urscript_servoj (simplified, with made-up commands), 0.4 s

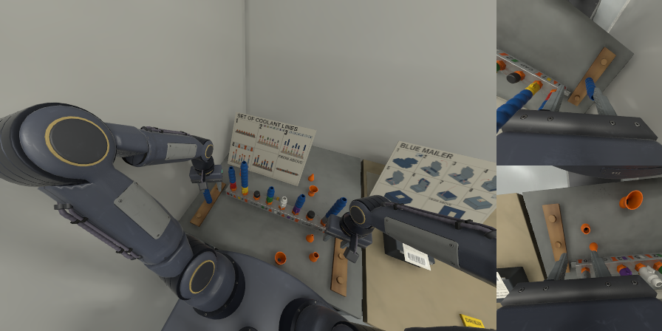R joints -13 14 1 129 -29 45 37, 321 -164 153, 0 0 -100, 0 100 0, 45. L joints -7 5 -23 123 -23 49 25, 324 320 172, 0 0 -100, -46 89 -1, 56. Torso joints 581. Base. Camera 43 32 742, 60 26 -75, 40 -92 0
right: servoj([-0.2349, 0.2517, 0.0213, 2.2591, -0.4997, 0.7862, 0.6398])
right: rq_move(151)
left: servoj([-0.1185, 0.0797, -0.4074, 2.1505, -0.4001, 0.8555, 0.4434])
left: rq_move(124)
set_torso([0.581])
set_base([0.000, 0.000, 0.0000])

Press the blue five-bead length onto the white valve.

right: servoj([-0.2354, 0.2514, 0.0212, 2.2600, -0.5004, 0.7861, 0.6409])
left: servoj([0.0191, 0.1757, -0.4498, 2.0609, -0.3354, 0.7925, 0.0326])
set_base([0.000, 0.000, 0.0005])
